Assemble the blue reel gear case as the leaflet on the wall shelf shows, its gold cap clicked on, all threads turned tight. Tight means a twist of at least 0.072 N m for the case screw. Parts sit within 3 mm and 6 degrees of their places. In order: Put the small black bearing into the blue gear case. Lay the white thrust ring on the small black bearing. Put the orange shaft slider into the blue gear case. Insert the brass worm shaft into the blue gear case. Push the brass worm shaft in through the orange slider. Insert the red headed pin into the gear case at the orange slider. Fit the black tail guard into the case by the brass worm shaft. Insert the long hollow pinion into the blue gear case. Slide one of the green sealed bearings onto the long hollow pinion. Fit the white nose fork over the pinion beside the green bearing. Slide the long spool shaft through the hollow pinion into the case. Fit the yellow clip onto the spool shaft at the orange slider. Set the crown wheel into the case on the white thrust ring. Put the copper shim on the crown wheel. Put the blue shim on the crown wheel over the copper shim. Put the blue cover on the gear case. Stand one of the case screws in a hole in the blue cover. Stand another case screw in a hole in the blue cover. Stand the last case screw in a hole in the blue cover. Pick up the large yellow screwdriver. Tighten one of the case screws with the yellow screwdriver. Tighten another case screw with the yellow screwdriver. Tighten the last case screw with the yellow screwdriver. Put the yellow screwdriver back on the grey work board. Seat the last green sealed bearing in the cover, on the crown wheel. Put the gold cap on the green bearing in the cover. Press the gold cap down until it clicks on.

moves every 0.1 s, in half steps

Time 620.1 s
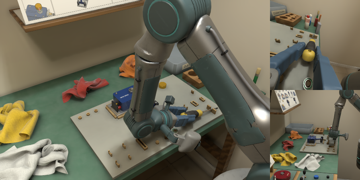C537 R552660417578539548553500415031e519543370

R502510497
R502510497
R502510497
R501510498
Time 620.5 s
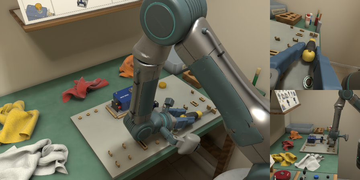C537 R552663416578539549553500415031e517545371

R501510498
R501510498
R502508497
R502506497
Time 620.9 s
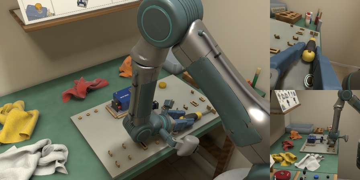C537 R551665416578539548553500415031e516547372

R504504498
R504504498
R504504498
R504504498
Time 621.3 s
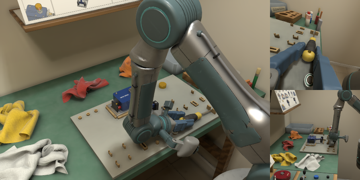C537 R551665416578539549553500415031e515547372

R503504499
R503504499
R504504498
R504504498
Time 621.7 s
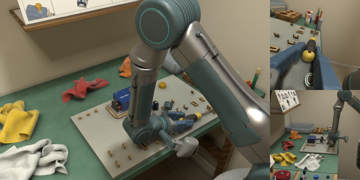C537 R551666416578539548553500415031e515548372

R503498499500500500500
R503498499499500502500
hold
hold
